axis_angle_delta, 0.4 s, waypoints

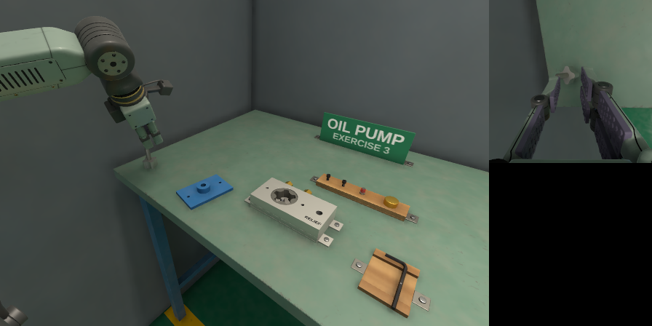R 727 123 123, 52 16 -84, -59 -64 -49, 26. Camera 221 -183 373, 85 12 -52, 13 -99 -1

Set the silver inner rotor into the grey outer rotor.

position: 0.9 3.1 -0.1; rotation: -0.20 -0.67 0.72 4.6
